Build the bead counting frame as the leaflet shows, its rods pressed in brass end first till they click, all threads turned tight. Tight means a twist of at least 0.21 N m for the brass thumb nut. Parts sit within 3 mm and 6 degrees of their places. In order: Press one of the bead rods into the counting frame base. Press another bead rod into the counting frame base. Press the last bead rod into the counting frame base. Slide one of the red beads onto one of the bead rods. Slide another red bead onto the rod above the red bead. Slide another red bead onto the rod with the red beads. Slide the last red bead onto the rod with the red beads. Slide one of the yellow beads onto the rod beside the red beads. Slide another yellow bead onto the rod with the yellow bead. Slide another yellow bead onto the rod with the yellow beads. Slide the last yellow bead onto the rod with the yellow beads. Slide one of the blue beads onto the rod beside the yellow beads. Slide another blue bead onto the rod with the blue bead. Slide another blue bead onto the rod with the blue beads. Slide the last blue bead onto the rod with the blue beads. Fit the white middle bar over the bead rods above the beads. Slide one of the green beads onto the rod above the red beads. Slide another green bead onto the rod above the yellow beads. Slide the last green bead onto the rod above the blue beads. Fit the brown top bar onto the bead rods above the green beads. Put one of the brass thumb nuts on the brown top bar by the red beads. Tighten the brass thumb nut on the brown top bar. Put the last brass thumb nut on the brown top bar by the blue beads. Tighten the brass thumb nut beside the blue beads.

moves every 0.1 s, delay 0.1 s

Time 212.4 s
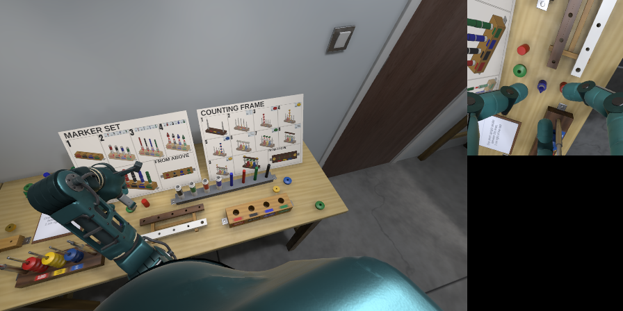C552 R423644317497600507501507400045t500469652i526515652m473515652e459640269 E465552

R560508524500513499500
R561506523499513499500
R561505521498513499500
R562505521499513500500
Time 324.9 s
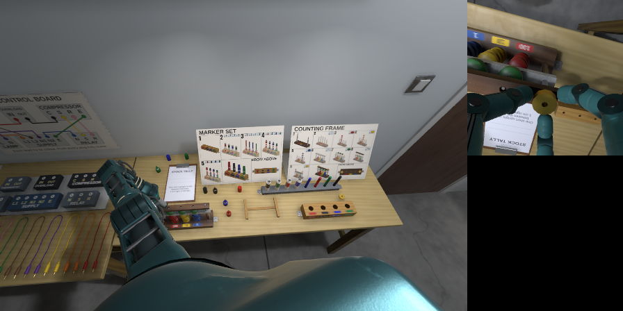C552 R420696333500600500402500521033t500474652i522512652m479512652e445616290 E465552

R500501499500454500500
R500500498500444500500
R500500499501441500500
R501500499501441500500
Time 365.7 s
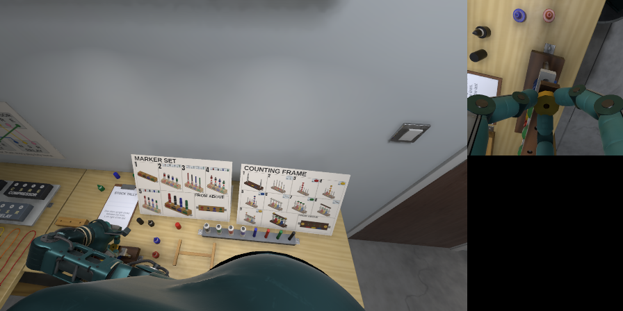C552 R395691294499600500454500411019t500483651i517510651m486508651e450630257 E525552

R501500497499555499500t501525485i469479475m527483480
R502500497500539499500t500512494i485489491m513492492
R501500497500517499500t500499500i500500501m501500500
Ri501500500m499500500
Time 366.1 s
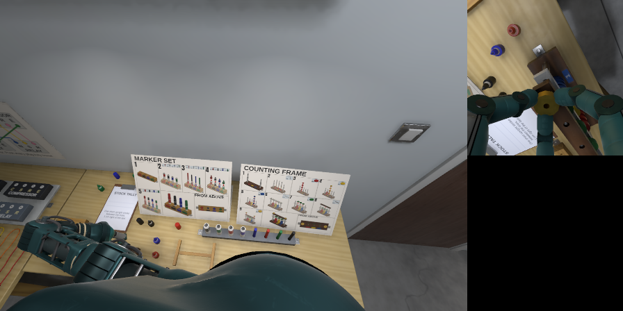C552 R395691294500600501405500467020t500482651i517510651m485509651e437614265 E525552

R501500497499501500500t500499500i501501500m499500500
Rt500499499i502501499m499500499
Rt500497500i503502500m498501500
Ri502501500m499501499
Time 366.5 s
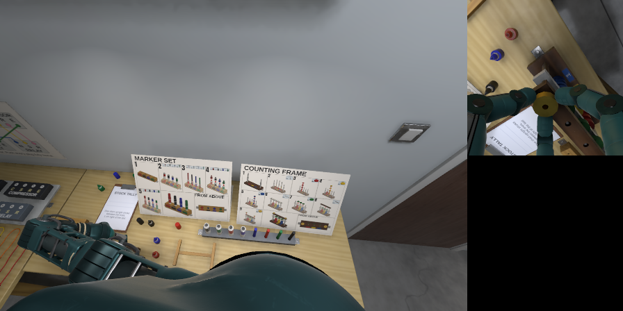C552 R395691294500600500405500469026t500479651i519511651m482511651e437614265 E525552

Rt500498500
R500500500500486500500
R500500501500466500500
R501500500500453500500m498501500
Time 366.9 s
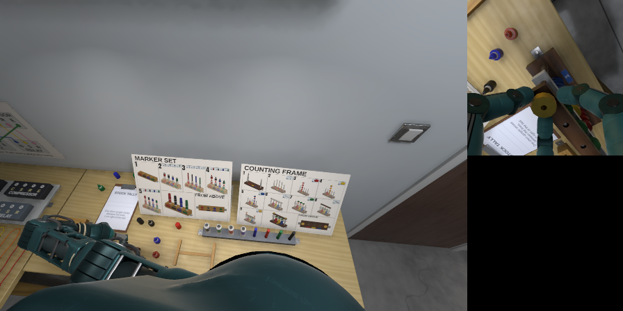C552 R395691293500600500408500461030t500477651i521512651m481511651e439616264 E525552

R501500500500447500500t500498501i501501501m498501501
R501500500500443500500i502501501m497502501
R501500500501442500500t500497501m498501501
R501500499501442500500m498501501
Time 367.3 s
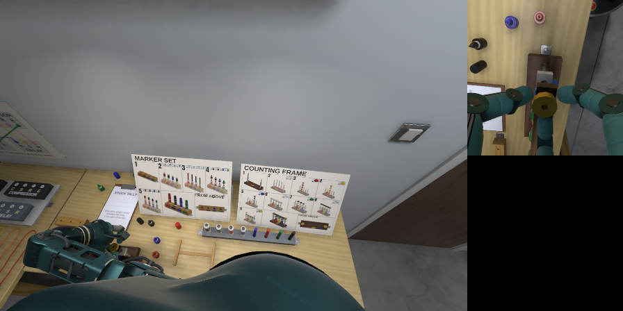C552 R395691294500600499471499404033t500475652i522513652m479512651e455634256 E525552

R501500499500441500500i501501501
R501500500500441500500
R501500501500442500500
R500500501500451501500t500504500i496498500m503498500
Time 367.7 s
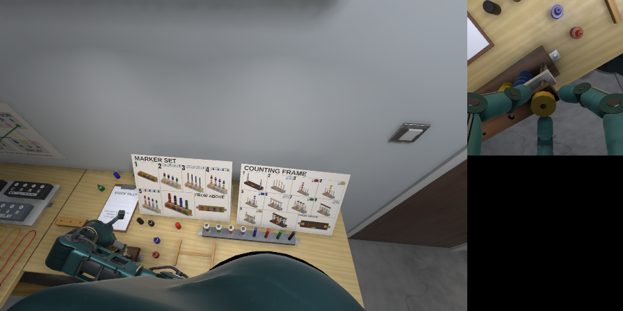C552 R395691293501600500546499411036t500474652i523513653m477513652e464641255 E525552

R500500500500473501500i495497500m504498500
R500501500t500504500i495497500m504498500
Rt500504500i496498500m504498500
R500500500499509500500t500505498i493496496m507496497
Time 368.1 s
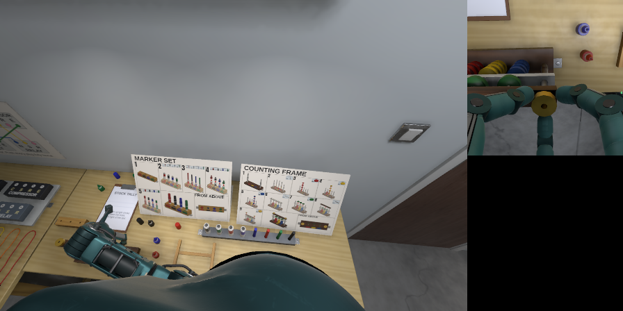C552 R395691293500600501580500440028t500477652i519511653m480511652e469643256 E525552

R501500499499531500500t500512494i484491490m516491491
R501500499500550500500t500511495i486492492m513493493
R500500499500558500500t500512494i486492492m514492492
R500499499500559500500t500516492i480489488m520489488
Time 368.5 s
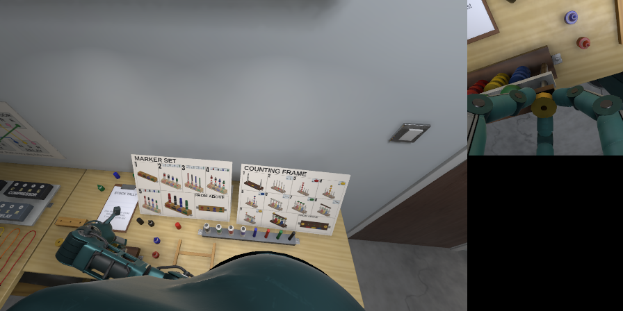C552 R396691293500600499550499413022t500480651i516509651m484509651e465641255 E525552

R500499499501559499500t500520490i476486484m524486484
R500499499501559499500t500520489m524486483
R499498499500559499500
R499498500500558499500t500519490m524486484
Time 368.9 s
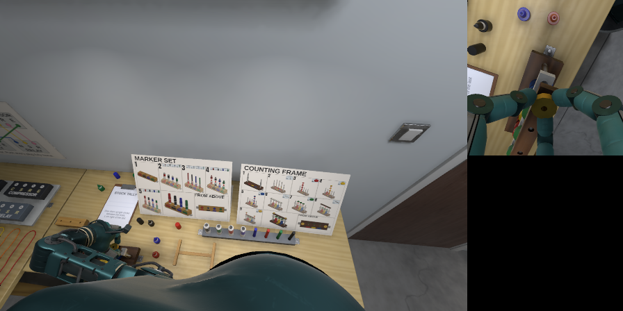C552 R395692293499600500465500406020t500481651i515509651m484509651e452633257 E525552

R500498500500556500500
R500498500500549500500t500514493i482490489m518489489
R501498500499529499500t500504498i495497497m506497497
Rt500499500i501500500m499500500
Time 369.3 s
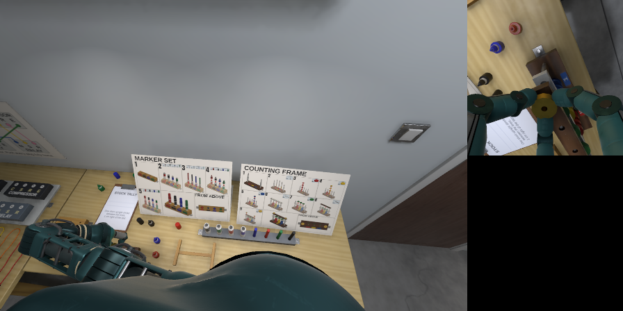C552 R395692294500600501408500461020t500481651i515509651m484509651e439617264 E525552

Rt500499500
R501498500500500500500t500498500i501501500m499501500
Rt500498500i501501500m499501500
Rt500498500i502501500
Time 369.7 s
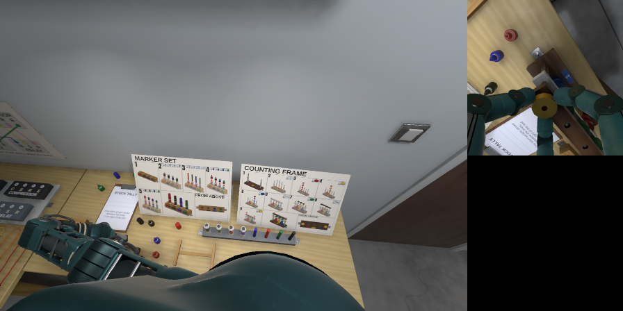C552 R395691293500600500405500469025t500479651i517510651m481511651e437613265 E525552

R500500501500495500500t500499500m499500499
R499501500500477500500
R500501499500459500500i502501500m499501500
R501500498500448500500t500499500i502501500
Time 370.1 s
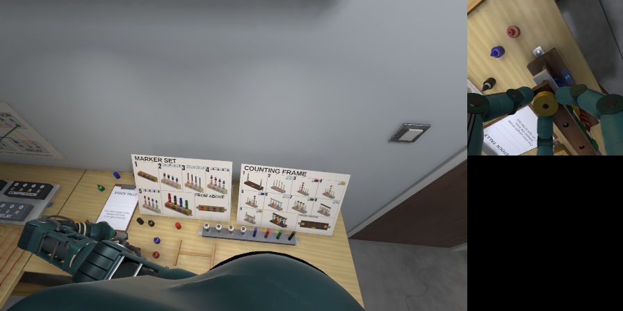C552 R395691294500600500410500455028t500477651i519511651m480511651e439617264 E525552

R501500499500444500500t500498501i503502501m498501501
R501500500500442500500t500497501m498501501
R501500500500442500500i502501501m498501501
R501501500500442500500m498501501
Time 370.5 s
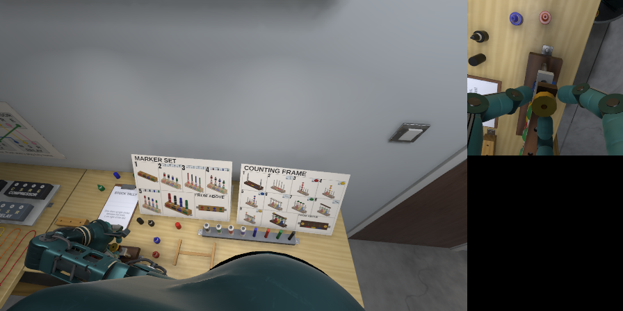C552 R395691294501600499482499402034t500475652i522513652m479512652e456636256 E525552

R501501500500442501500
R501500500500442501500
R501500500500443501500t500501500i499499500m501499500
R500500500500461501500t500504500i496498500m504498500
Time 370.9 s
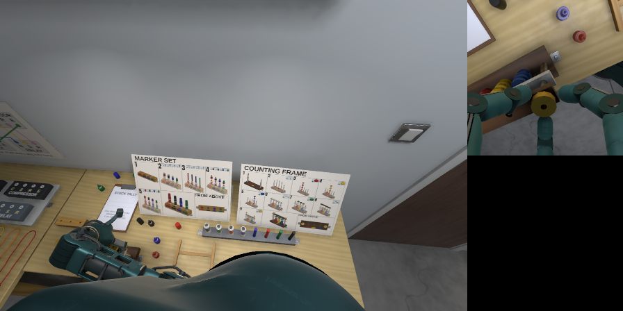C552 R395691293501600500563499423035t500474652i522513652m477513652e468642255 E525552

hold
R500500500500497500500t500504500i496497500m504498500
R500500500500501500500t500501500i498499499m502499499
R500500500499520500500t500509496i487493494m513493494
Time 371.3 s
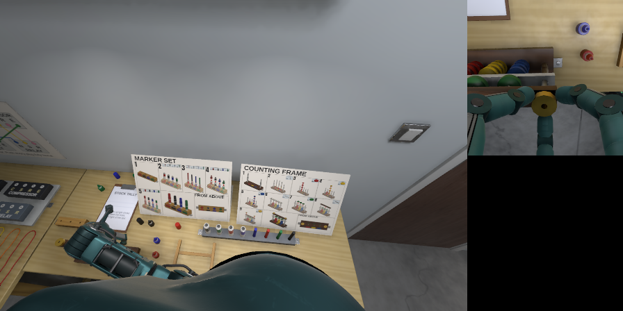C552 R395691294500600501580500440027t500478652i518511653m481511652e469643256 E525552

R501500499499543500500t500515493i480489489m519489489
R500500499500555500500t500513495i485491492m515491492
R499500500501558500500t500515494i484491491m517490491
R500499500501559500500t500516492i482490489m518489489
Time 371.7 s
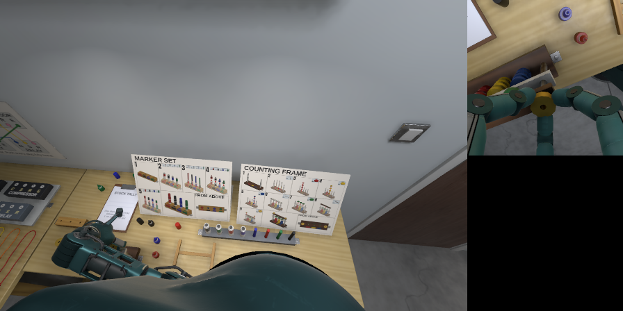C552 R395691293500600499540499408021t500480651i515509651m484509651e464641255 E525552

R500499500500559500500t500517491i481489488m520488488
R500500501500558500500t500518491i480488487m521488487
R500499501500558499500i481488488m520488487
R501499500500557499500t500517492m519488488
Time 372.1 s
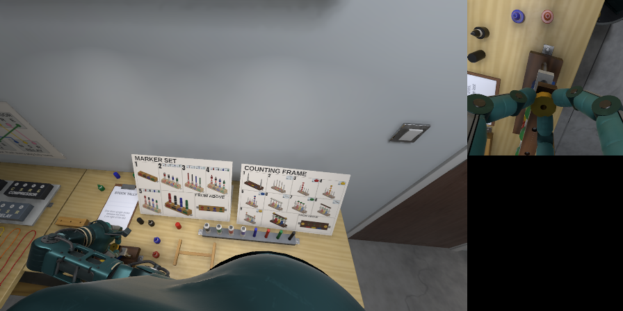C552 R395691293499600500446500416020t500480651i515509651m485509651e447627259 E525552

R501499500500554500500t500516492i482489489m518489489
R502499501499539500500t500508497i491495496m509494496
R502499500499518500500t500499500i500500501m501500500
Ri501500500m499500500
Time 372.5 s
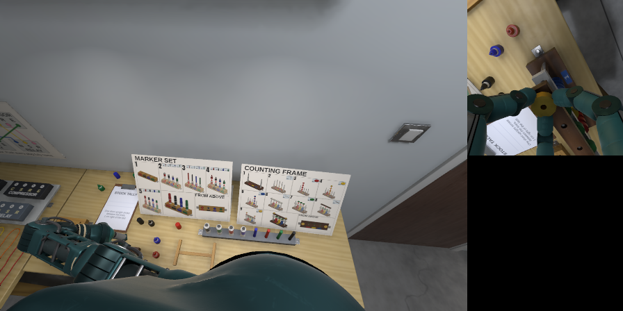C552 R395691293500600500406500465021t500480651i515509651m484509651e439615264 E525552

Rt500498499i501501499m499501499
R502500500500487500500t500498500i501501499m499500499
R500500501500468500500t500497500i502501499m499501499
R500501500500454500500i502501499
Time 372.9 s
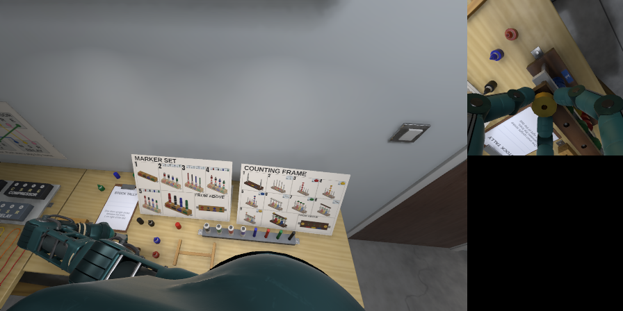C552 R396691294500600500410500456027t500477651i518510651m481511651e441619263 E525552

R500501499500446500500t500499500
R501500499500443500500i502501500m498501500
R501500499500442500500t500499501i503502502m498501501
R501500500500442500500t500498501m497502501
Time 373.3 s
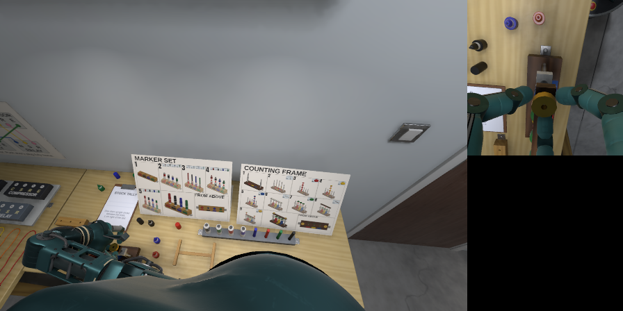C552 R395691294501600499469500405031t500476652i520511651m480512651e454634256 E525552

R501500500500442501500i502501501
R500500500500442501500i501501500
R501501500500442500500
R500500501500449501500t500504500i497498500m502499500
